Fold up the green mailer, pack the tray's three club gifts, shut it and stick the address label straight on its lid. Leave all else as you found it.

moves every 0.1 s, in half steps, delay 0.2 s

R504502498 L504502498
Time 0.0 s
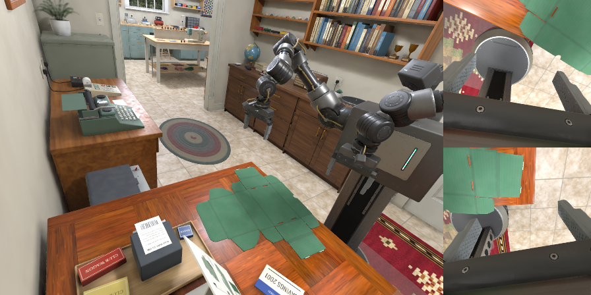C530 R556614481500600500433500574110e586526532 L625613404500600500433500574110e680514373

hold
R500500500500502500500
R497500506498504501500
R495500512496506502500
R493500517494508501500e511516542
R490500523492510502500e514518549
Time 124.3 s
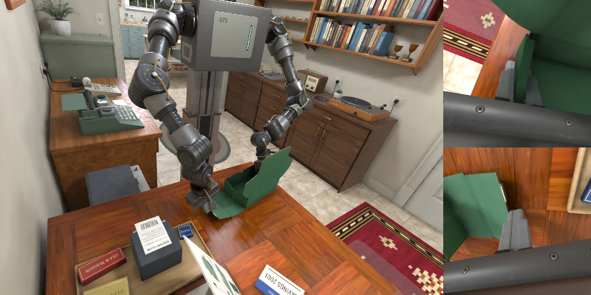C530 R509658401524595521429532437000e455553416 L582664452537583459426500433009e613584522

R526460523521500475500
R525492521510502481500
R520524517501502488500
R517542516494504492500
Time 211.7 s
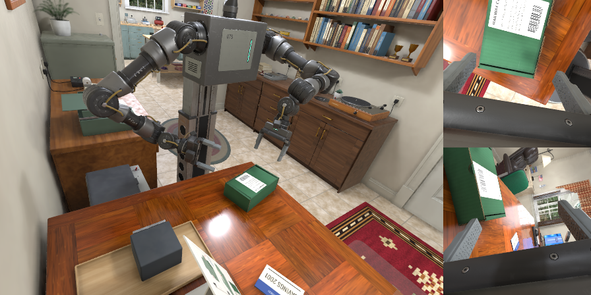C530 R514628441595512472510401490110e406578441 L568625456476594475428500569110e629551513

hold
hold
hold
hold
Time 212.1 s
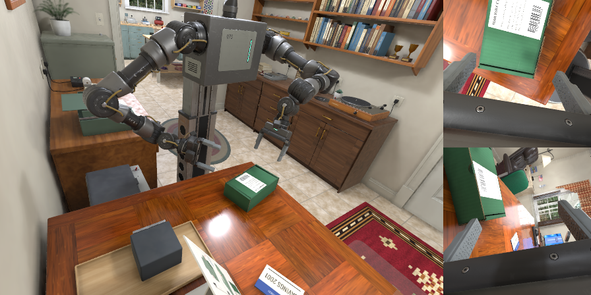C530 R514628441595512472510401490110e406578441 L568625456476594475428500569110e629551513

hold
hold
hold
hold
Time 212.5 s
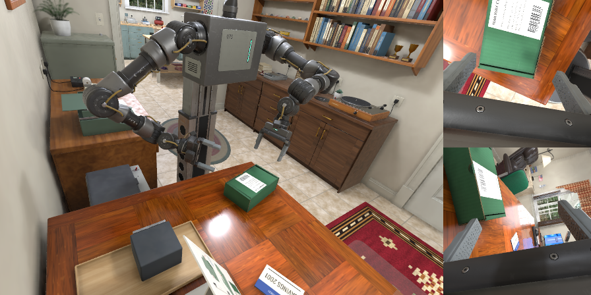C530 R514628441595512472510401490110e406578441 L568625456476594475428500569110e629551513

done
